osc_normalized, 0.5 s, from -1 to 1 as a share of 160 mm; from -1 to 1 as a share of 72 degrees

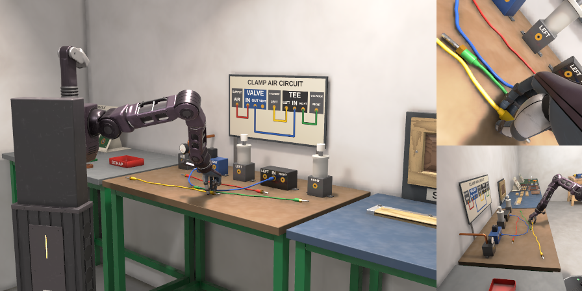R 307 -480 13, -1 -3 -100, 95 -32 0, 14, tips 12 25 105, 20 52 105, 5 52 105, -8 34 55, -18 33 50. Base. Camera -1727 -983 549, 96 22 -16, 22 -97 0

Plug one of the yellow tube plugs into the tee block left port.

[0.012, -0.002, 0.001, 0.000, 0.000, -0.005, 1.00, 0.002, 0.046, -0.010, -0.001, -0.045, -0.003, 0.000, -0.037, -0.008, 0.000, 0.000, 0.000, 0.000, 0.000, 0.000, 0.000, 0.000, 0.000]
